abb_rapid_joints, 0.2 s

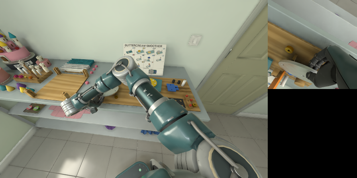R joints 93 2 -120 85 59 -94 -45, 593 -40 68, 68 -73 -6, -5 4 -100, 1, tips 16 38 124, 23 53 123, 5 55 124, -12 56 120, -27 63 108. Torso joints 711. Base. Head -29 46. Camera 126 -40 553, 61 -33 -72, -48 -88 0
MoveAbsJ [93.4,2.5,-120.1,84.5,59.0,-94.3,-44.9], vmax, fine, tool0;
g_MoveTo 1.3;
Set_thumb [15.7,37.7,124.1];
Set_index [22.7,53.4,123.5];
Set_middle [5.1,54.7,124.0];
Set_ring [-11.7,55.6,120.2];
Set_little [-27.3,62.6,108.5];
Set_torso [711.1];
Set_base [0.0,0.0,0.0];
Set_head [-28.7,45.9];

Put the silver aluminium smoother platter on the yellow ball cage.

MoveAbsJ [93.5,-1.2,-124.1,83.7,55.1,-99.5,-41.7], vmax, fine, tool0;
g_MoveTo 0.0;
Set_thumb [20.6,76.1,101.9];
Set_index [20.0,37.8,116.2];
Set_middle [4.9,44.4,118.9];
Set_ring [-11.7,53.8,119.8];
Set_little [-27.3,63.1,108.9];
Set_head [-28.6,45.9];
